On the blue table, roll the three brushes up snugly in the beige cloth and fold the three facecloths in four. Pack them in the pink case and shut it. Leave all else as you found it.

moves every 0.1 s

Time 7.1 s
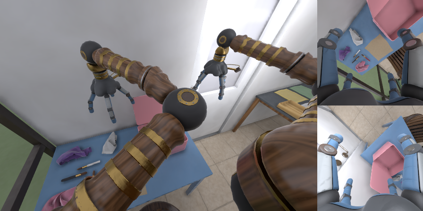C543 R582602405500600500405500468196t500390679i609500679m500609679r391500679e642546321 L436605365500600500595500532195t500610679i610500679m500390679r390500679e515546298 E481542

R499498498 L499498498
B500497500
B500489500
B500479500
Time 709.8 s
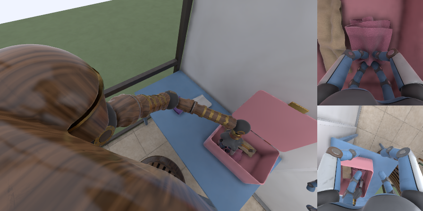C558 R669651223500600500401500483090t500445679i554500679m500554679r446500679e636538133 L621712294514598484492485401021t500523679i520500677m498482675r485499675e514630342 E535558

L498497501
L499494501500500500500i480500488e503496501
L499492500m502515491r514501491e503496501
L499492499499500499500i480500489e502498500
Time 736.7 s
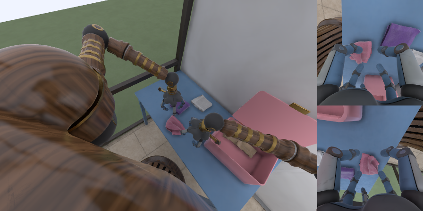C558 R556682311493599513400494496090t500445679i554500679m500554679r446500679e649606245 L526683361512599490492511599068t500544679i544500679m500456679r456500679e427566383 E535558

R500485521498510502500 L488493539500504499500e489489497
R500485521499511501500 L489494539500503499500
R500487523499512501500 L491495538500503499500
R502490525499513502500 L494497538500504499500
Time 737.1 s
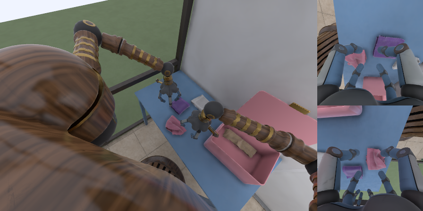C558 R556677321493599511401492514090t500445679i554500679m500554679r446500679e646607252 L522682379513598489497512599068t500544679i544500679m500456679r456500679e421562382 E535558

R504493527499514502500 L498499537500504499500
R506495529499515502500 L501501535500503499500e507508502
R506497530499515502500 L502502535500503499500e507509502
R506497531499515502500 L503502535500504498500e508513502
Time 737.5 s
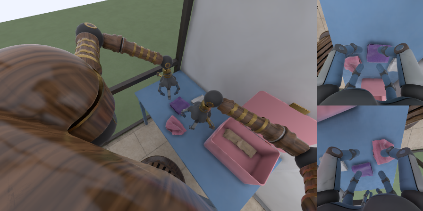C558 R558675333493599510406490533090t500445679i554500679m500554679r446500679e642609257 L522683393514598487503513599068t500544679i544500679m500456679r456500679e422564382 E535558

R505496530499515502500 L503503535500504498500e509515502
R505496530500515502500 L502502535500503499500e513515503
R506496530500516502500 L502502535500503499500e515517503
R506496531500516502500e478524508 L502502535500503498500e516517503
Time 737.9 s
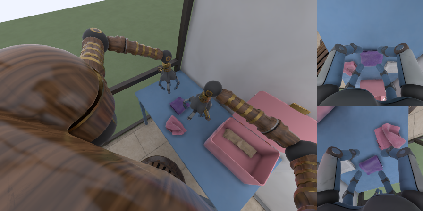C558 R561674349492599510419488558090t500445679i554500679m500554679r446500679e637610263 L523685411516597484509515598068t500544679i544500679m500456679r456500679e426569382 E535558

R506496531500515502500e465544504 L502502535500504498500e518517503
R505497527499514502500e461545504 L502502532500504499500e519517503
R503498515500509501500e474526503 L501500519e514511502
Re490510500 L500499505e507506501
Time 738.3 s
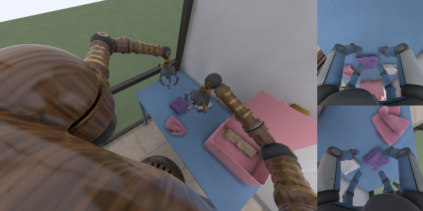C559 R562674358491599510430487570090t500445679i554500679m500554679r446500679e624625264 L524687422516597482514516598068t500544679i544500679m500456679r456500679e431574383 E535558

Le504504500
hold
R500498498500500500500
R500499499
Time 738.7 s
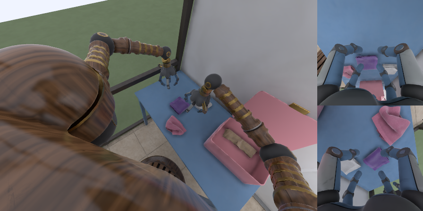C558 R563674358491599510430486570090t500445679i554500679m500554679r446500679e623626265 L524687423516597483514515598068t500544679i544500679m500456679r456500679e431574383 E535558

L501498499
L502498499
hold
hold
hold
